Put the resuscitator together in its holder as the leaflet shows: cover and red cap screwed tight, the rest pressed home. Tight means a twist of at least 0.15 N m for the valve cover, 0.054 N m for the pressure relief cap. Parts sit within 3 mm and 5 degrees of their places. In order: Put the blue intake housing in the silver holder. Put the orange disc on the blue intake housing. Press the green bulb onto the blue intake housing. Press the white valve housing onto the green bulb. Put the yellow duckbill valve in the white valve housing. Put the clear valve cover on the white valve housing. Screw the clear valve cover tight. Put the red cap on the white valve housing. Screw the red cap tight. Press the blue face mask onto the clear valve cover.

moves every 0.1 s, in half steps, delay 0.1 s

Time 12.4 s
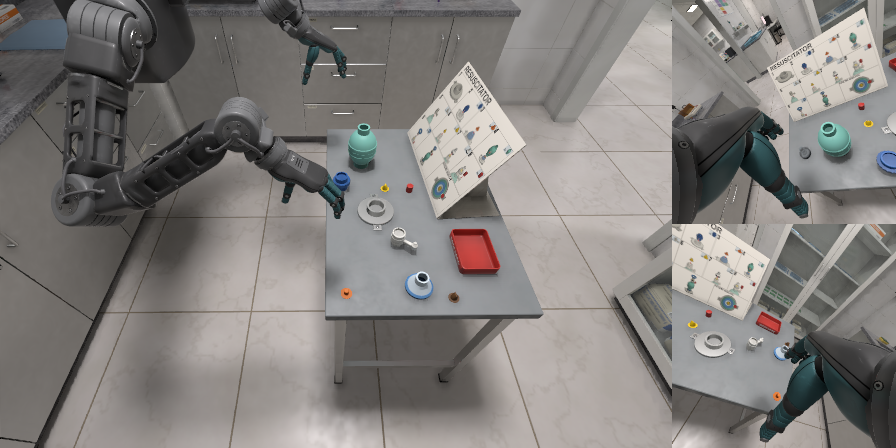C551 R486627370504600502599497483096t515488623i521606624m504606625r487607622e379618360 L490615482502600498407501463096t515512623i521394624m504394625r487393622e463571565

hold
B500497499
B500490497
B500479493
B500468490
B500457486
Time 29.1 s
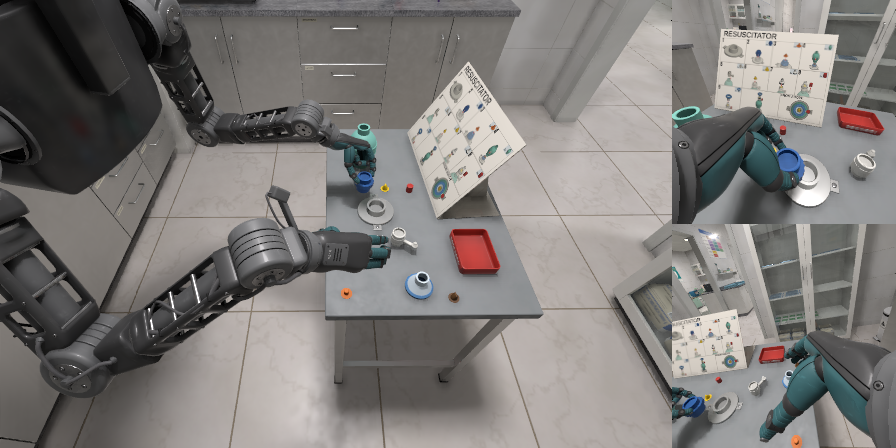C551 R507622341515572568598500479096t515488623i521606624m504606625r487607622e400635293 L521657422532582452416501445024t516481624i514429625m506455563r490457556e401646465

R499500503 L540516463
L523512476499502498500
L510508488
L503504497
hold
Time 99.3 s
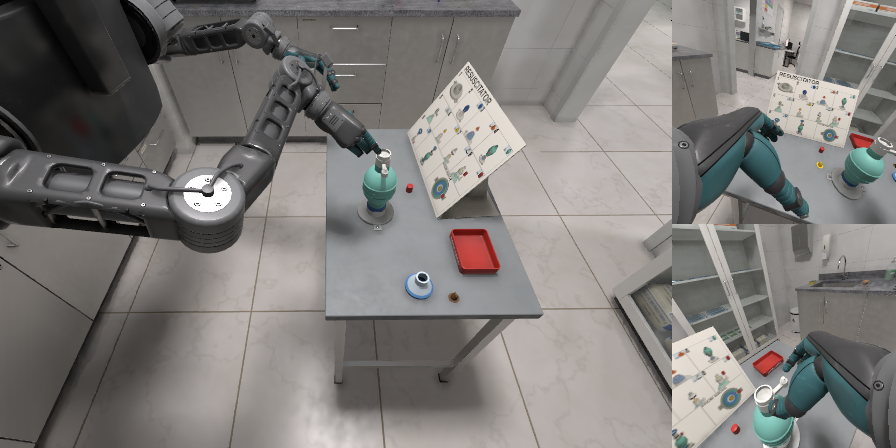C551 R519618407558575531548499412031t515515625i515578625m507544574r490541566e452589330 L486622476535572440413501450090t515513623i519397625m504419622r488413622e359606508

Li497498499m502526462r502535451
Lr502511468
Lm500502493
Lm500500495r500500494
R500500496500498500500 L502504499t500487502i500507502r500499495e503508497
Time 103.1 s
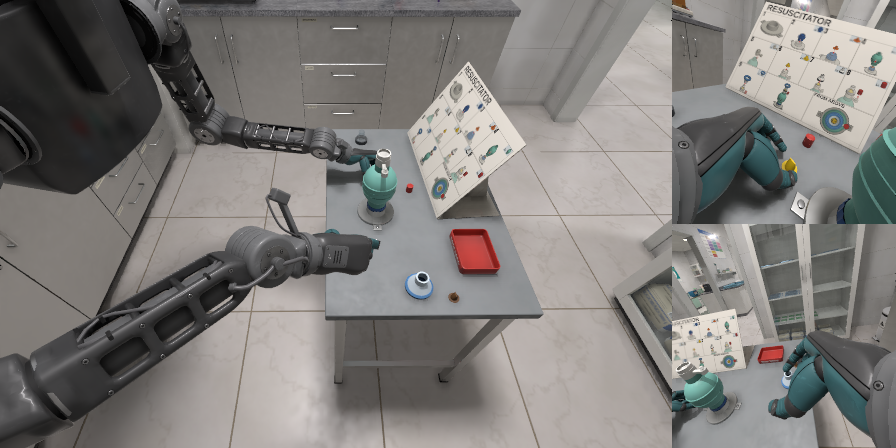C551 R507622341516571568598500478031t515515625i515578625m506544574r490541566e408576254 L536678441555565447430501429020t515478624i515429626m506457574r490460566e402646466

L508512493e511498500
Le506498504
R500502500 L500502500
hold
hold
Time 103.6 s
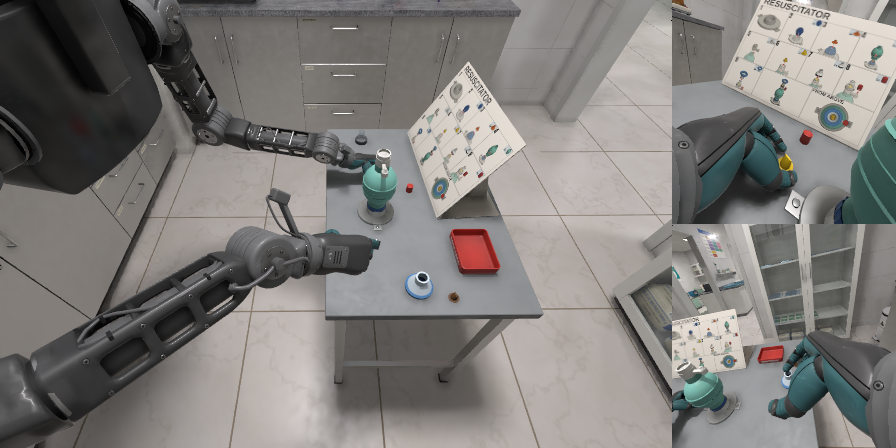C551 R507622340516571568598500478031t515515625i515578625m506544574r490541566e408576254 L538680439555565447430501429020t515478624i515429626m506457574r490460566e405646466

L499500498
L497500499t500494500i500506500
hold
Li500506500
Lt500496500i500507500
Lt500496500i500506500
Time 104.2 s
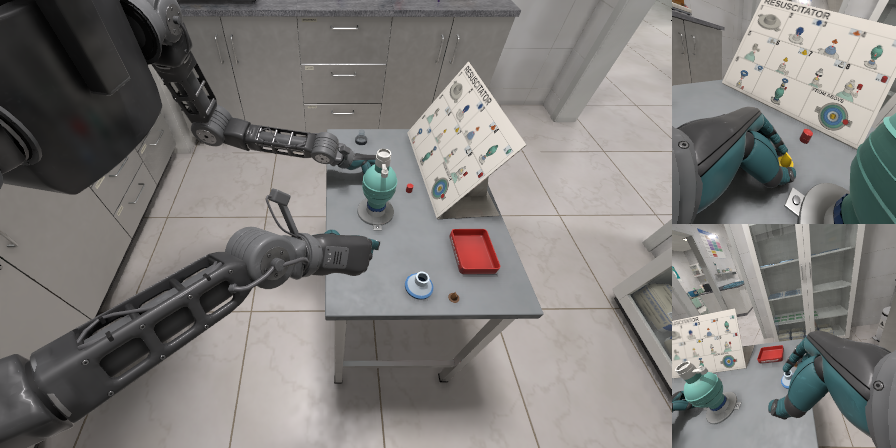C551 R507622340516571568598500478031t515515625i515578625m506544574r490541566e408576254 L538681439555565447430501429011t515472624i515436626m506457574r490460566e404646466

Lt500496500i501507500
Lt500496500i501507500
Lt501500500i500503499
Lt501496499i501506498m500500499r500500499
Lt501495498i501505498m500500497r500500497
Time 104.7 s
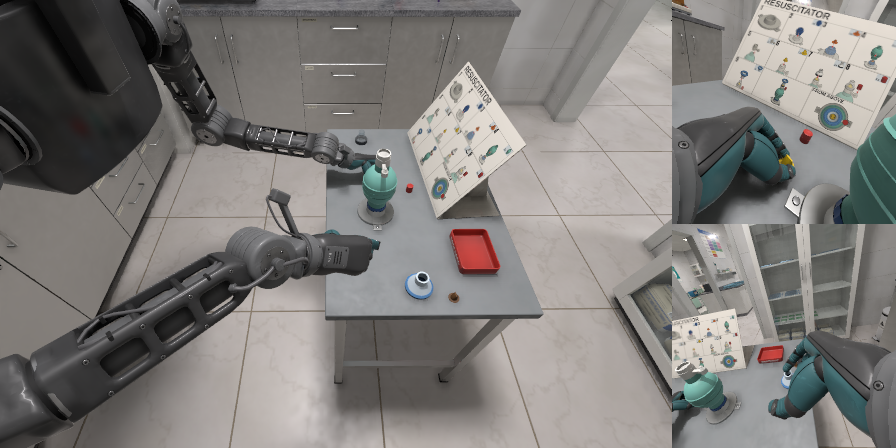C551 R507622340516571568598500478031t515515625i515578625m506544574r490541566e408576254 L538680439555565447430501429006t515470625i516442626m506456574r490460566e404646466

Lt500492498i501505499
Lt500494499m500500497r500500497
hold
Lm500500497r500499498
hold
hold
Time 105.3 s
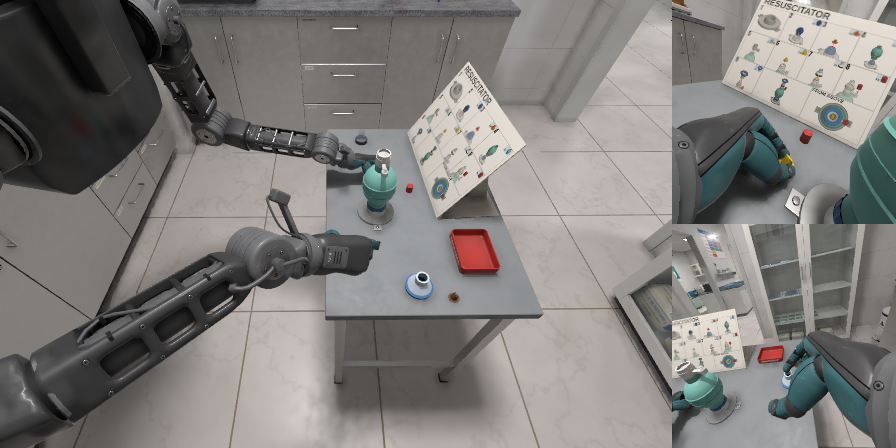C551 R507622340516571568598500478031t515515625i515578625m506544574r490541566e408576254 L538680439555565447430501429005t515469625i516442626m506456568r490459561e404646466

hold
hold
L501502497
hold
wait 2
L500488500
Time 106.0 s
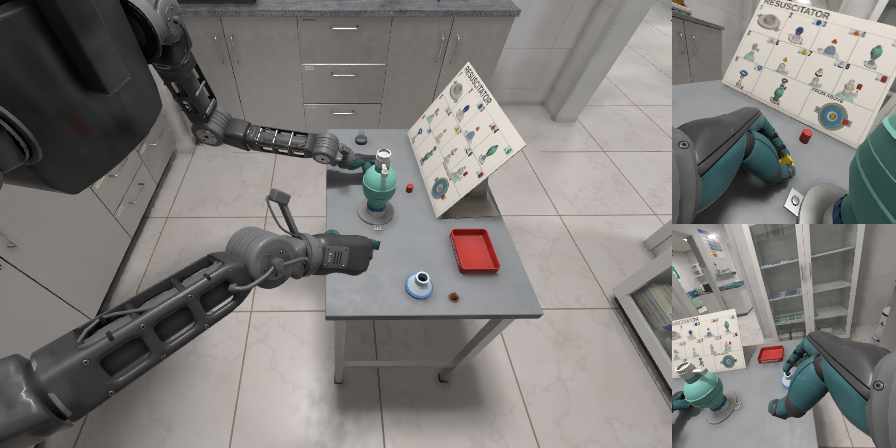C551 R507622340516571568598500478031t515515625i515578625m506544574r490541566e408576254 L538681439555565447430501429005t515469625i516442626m506456568r490459561e404646465

L499470498500498500500
L497442499e497498508
L495420498500496500500e498498507
L492394495500490500500e500500500
L486378490500484500500e506500500
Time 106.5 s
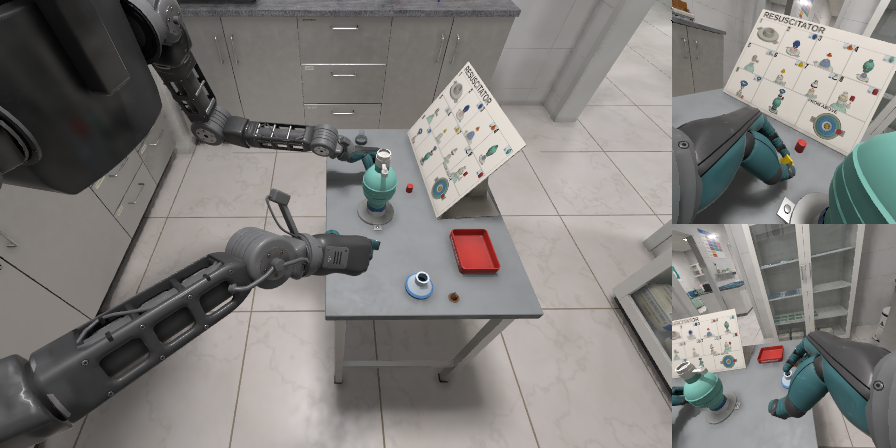C551 R507622340516571568598500478031t515515625i515578625m507544574r490541566e408576254 L537668439556565448432501427005t515469625i516442626m506456568r490459561e404646466

L478368483500480500500e516500496
L472368478500476500500e526498494
L467372470500472500500e535500480
L462380461500470500500e551496483
L465398443500472500500e568492481
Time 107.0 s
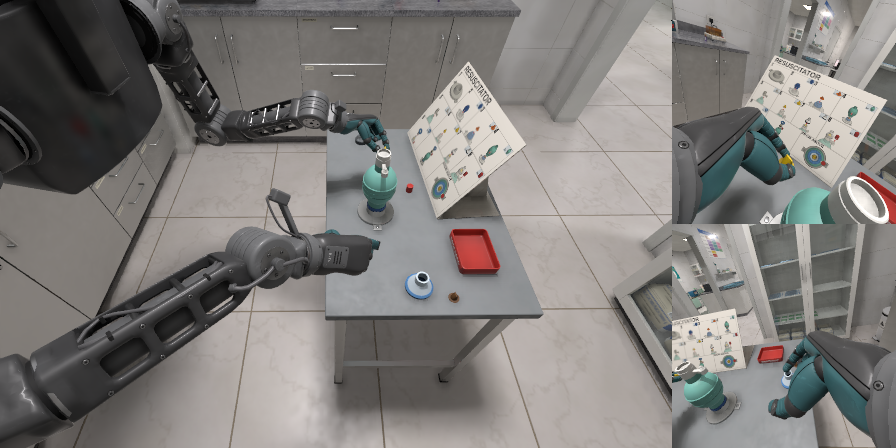C551 R507622340516571568598500478031t515515625i515578625m506544574r490541566e408576254 L530635434566564461448501415005t515469625i516442626m506456568r490459561e411645463

L474416431500476500500e579486476
L491442426500480500500e582482473
L504466432500486500500e570482471
L512488448501492502500e551486476
L514500465e534488487
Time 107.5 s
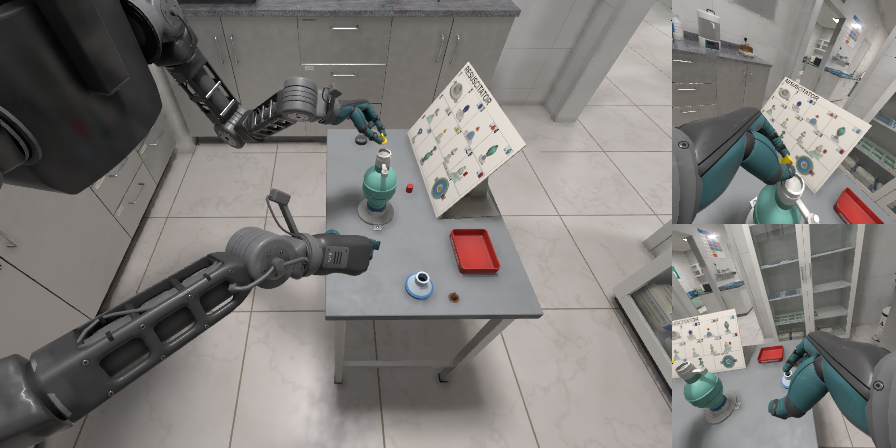C551 R507622340516571568598500478031t515515625i515578625m507544574r490541566e408576254 L526619418572564473464501407005t515469625i516442626m506456568r490459561e428642457

L511504483500500500500e518494497
Le505498502
hold
hold
L499508503499500503500
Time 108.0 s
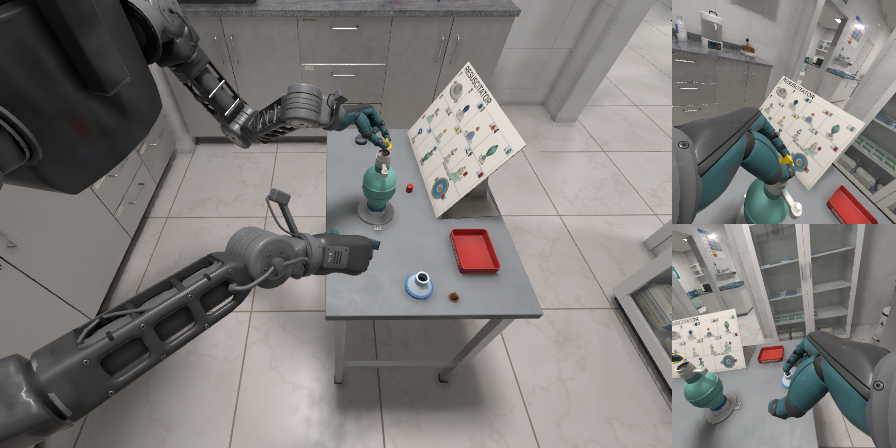C551 R507622340516571568598500478031t515515625i515578625m506544574r490541566e408576254 L528619415572564473465500406005t515469625i516442626m506456568r490459561e430641457

L499514503
L499522503499498503500
L499526503499498503500
L499522503499500503500
L501514502t501494498
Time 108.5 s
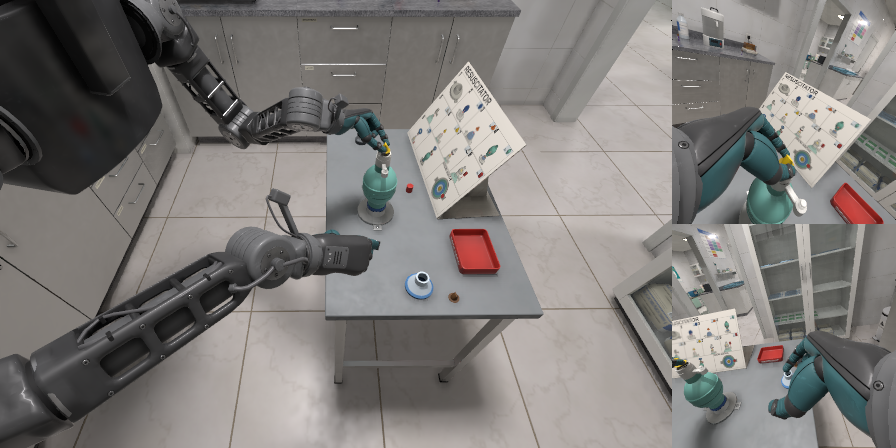C551 R507622340516571568598500478031t515515625i515578625m506544574r490541566e408576254 L528623415571565473466499406005t515469625i516442626m506456568r490459561e428642457

L501508502
L500504500
hold
hold
Lt500497499i500503499
Lt500500501i500499500
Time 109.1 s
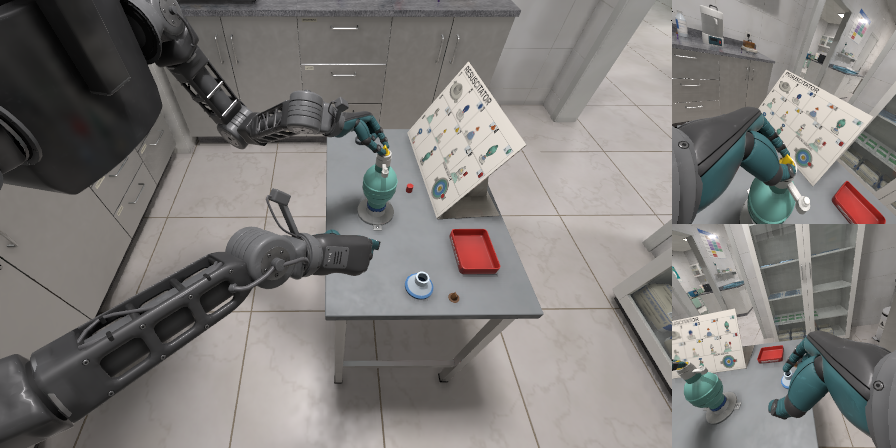C551 R507622340516571568598500478031t515515625i515578625m507544574r490541566e408576254 L528625416571565473465499406005t516469624i516442626m506456568r490459561e427642457

Lt500502500i500498500
Lt500504500i500495500
Lt500506499i499490499m500500502r500500501
Li498489499r500501503
Lt499500500m500500502r500501504
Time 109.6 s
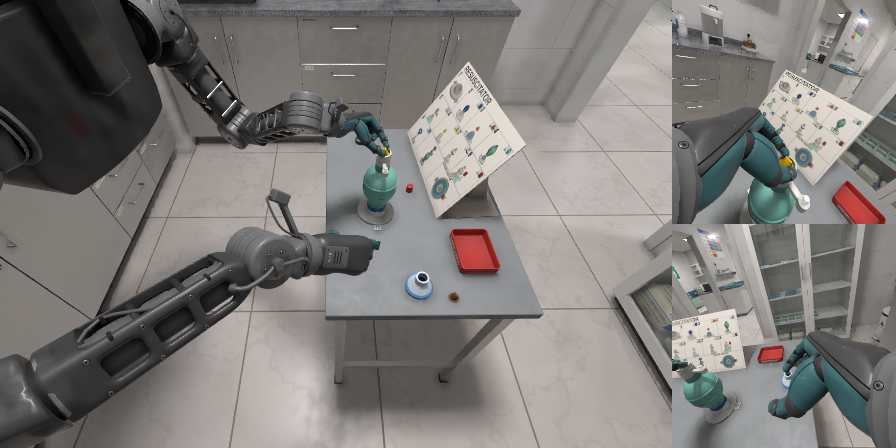C551 R507622340516571568598500478031t515515625i515578625m506544574r490541566e408576254 L528625416571565473465499406013t516474624i516437625m506456569r490459561e427642457

Li498494500m500500502
L500500500t499497500m500500502r500500502
L500496500i499498501m500500502
L496488501t500499500i499500501m500500502r500500501
L489474504i499501500m500500502
